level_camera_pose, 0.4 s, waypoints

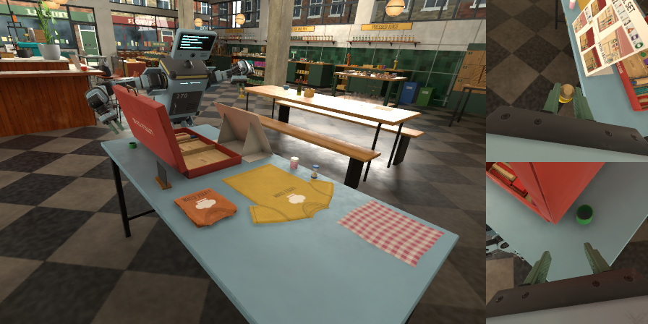R -750 502 1516, 54 84 -1, -2 0 -100, 64. L 2 298 1939, 23 74 -63, -94 0 -33, 25. Base. Camera 588, 2 41 91, 100 -4 0
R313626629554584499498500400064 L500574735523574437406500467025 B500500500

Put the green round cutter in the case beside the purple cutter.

R322629615557582509516499401064 L501574735523574437406500467011
